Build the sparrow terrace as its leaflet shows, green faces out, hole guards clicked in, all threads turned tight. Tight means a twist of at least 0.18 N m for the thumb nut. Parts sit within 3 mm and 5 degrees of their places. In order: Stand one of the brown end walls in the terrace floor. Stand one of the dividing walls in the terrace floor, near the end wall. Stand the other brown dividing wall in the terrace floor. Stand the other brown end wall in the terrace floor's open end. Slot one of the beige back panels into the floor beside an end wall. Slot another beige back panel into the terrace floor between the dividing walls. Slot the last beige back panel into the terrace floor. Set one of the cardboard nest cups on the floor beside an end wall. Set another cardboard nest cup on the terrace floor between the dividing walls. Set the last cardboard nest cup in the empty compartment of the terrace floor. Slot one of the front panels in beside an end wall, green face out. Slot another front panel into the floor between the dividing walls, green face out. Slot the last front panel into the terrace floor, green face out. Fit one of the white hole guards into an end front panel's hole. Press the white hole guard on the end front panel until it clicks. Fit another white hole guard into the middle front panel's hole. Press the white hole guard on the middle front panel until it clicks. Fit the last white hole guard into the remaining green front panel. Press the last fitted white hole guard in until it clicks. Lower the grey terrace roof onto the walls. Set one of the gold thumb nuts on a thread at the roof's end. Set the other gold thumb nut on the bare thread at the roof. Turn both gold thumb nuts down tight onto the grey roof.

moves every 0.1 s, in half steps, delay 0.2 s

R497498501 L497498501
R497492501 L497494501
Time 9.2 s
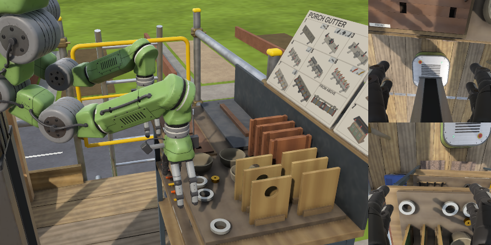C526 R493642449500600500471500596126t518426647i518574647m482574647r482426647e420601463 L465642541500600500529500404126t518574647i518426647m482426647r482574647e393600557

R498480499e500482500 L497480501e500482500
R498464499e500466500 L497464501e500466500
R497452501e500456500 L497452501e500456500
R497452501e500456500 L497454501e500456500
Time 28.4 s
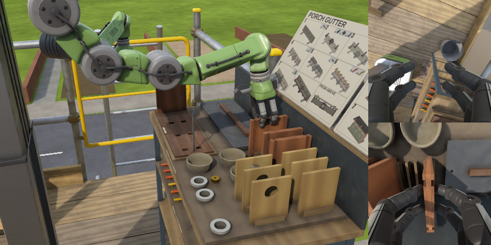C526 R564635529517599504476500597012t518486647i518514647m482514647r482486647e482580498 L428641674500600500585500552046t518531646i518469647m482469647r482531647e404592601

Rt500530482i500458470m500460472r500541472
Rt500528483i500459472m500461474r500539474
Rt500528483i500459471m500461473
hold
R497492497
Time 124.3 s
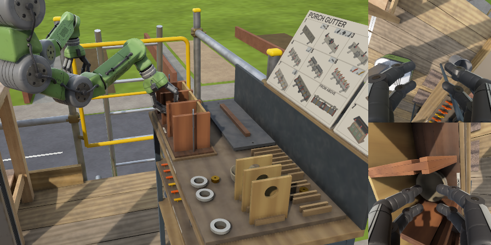C526 R485638578546589505412547491022t518481647i518519647m482519647r482481647e414598510 L369640679500600500575500566046t518531646i518469647m482469647r482531647e358593604

R583438420501504513500e551454491 Le499502502
R584464401500504511500
R582482391498504510500
R575498386499504508500
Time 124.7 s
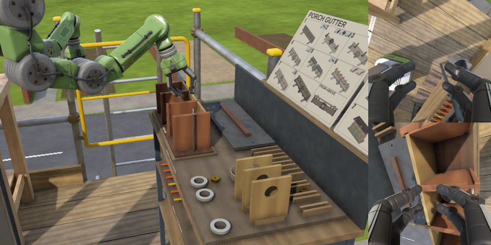C526 R504621563535593505407536495022t518481647i518519647m482519647r482481647e428586510 L369640679500600500575500566046t518531646i518469647m482469647r482531647e358593604

R571504387500502506500
R562520383498502506500
R552530379498504506500
R540544378498504504500
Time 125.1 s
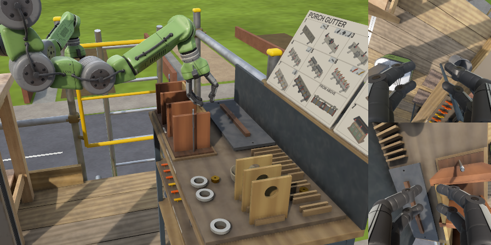C526 R517622542530595504405530496022t518481647i518519647m482519647r482481647e434585504 L369641679500600500575500566046t518531646i518469647m482469647r482531647e358593604

R531552379497504501500
R522560379497504501500
R516566383497506501500
R515574391
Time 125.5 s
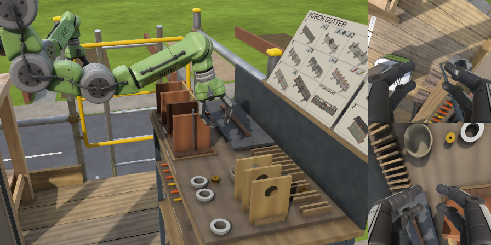C526 R526632517527596502404527498022t518481647i518519647m482519647r482481647e437588495 L369641679500600500575500566046t518531646i518469647m482469647r482531647e358593604

R516576405498504499500
R517572438499504497500
R517562470
R510536491
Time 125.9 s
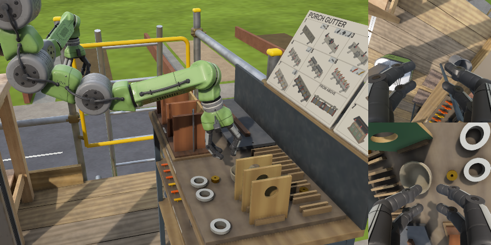C526 R529647495527596500404527501022t518481647i518519647m482519647r482481647e437593487 L369640679500600500575500566046t518531646i518469647m482469647r482531647e358593604

hold
hold
hold
R505520498
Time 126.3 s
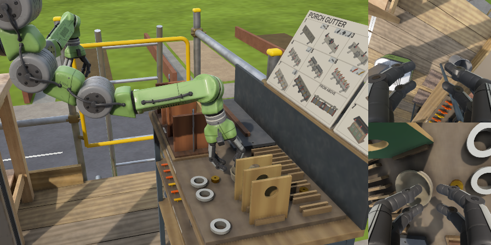C526 R531654493527596500404527502022t518481647i518519647m482519647r482481647e438595485 L369641679500600500575500566046t518531646i518469647m482469647r482531647e358593604

R512540496t500503500i500497500m500497500r500503500
R515546495t500505500i500495500m500495500r500505500
R514540497t500505500i500495500m500495500
R507524499t500505500i500495500m500495500r500505500
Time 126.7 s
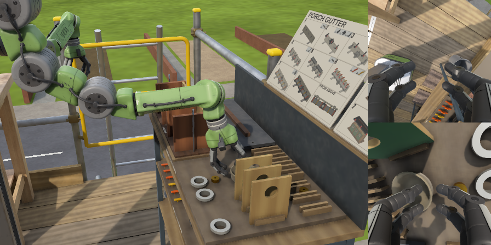C526 R533659493527596500404527502020t518482647i518518647m482518647r482482647e439595486 L369641679500600500575500566046t518531646i518469647m482469647r482531647e358593604

R501508498t500505500i500495500m500495500r500505500
Rt500505500i500495500m500495500r500505500
Rt500505500i500495500m500495500r500505500
Rt500505500i500495500m500495500r500505500
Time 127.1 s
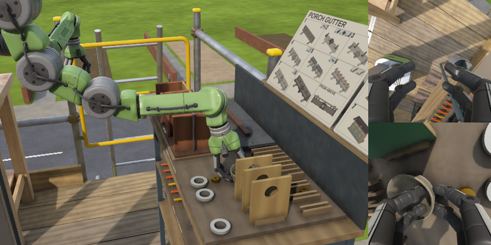C526 R534663493528596500404528502007t518489647i518512647m482512647r482488647e441595486 L369641679500600500575500566046t518531646i518469647m482469647r482531647e358593604

Rt500501499i500498499m500499499r500501499
Rt500504498i500493497m500493497r500506497
Rt500508496i500487494m500488494r500512494
Rt500511495i500484493m500485493r500515493
R501494498500502500500i500485493
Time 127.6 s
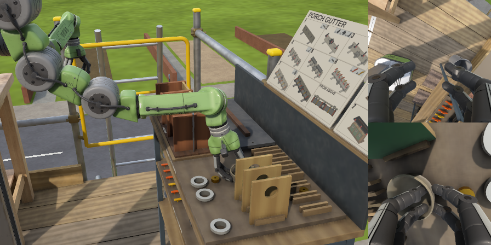C526 R534663493528596499404528502003t518491647i518510647m482509646r482490646e441595486 L369641679500600500575500566046t518531646i518469647m482469647r482531647e358593604

R498472499499504497500
R490450504500506496500
R465452522500512494500
R437468541499518491500
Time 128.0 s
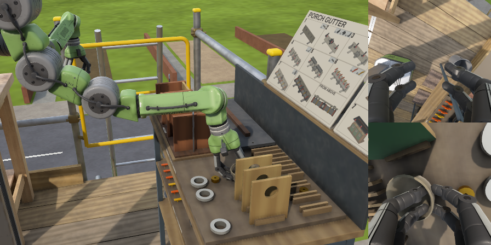C526 R534661493528596499404528503001t518492646i518509646m482508646r482491646e440595486 L369641679500600500575500566046t518531646i518469647m482469647r482531647e358593604

R412486555499520491500
R399496562499518491500
R390502561497514492500
R388504555497510492500
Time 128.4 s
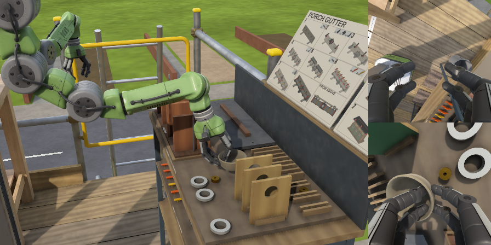C526 R523653501534594495407534513001t518492646i518509646m482508646r482491646e427599488 L369641679500600500575500566046t518531646i518469647m482469647r482531647e358593604

R383506547499506493500
R381508537499500491500
R379506532499494491500
R380506534499488491500
